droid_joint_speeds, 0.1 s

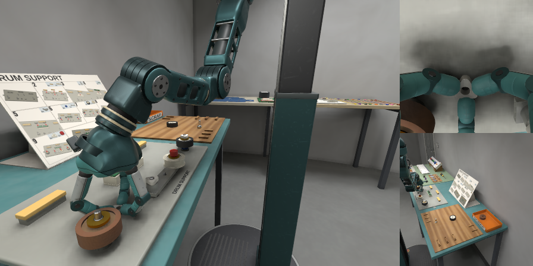R joints -81 25 74 -17 -63 -153, 191 494 0, 0 0 -100, -55 -83 0, 14, tips 0 -16 136, 13 8 136, -12 7 136. Torso joints 743. Base. Camera -49 719 234, 33 -90 -28, -94 -34 -1

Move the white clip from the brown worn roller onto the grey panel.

[0.00, -0.01, 0.02, 0.00, -0.01, 0.00, 1.00, 0.000, -0.048, 0.057, 0.050, 0.030, 0.092, -0.040, 0.030, 0.091, 0.000, 0.000, 0.000, 0.00]
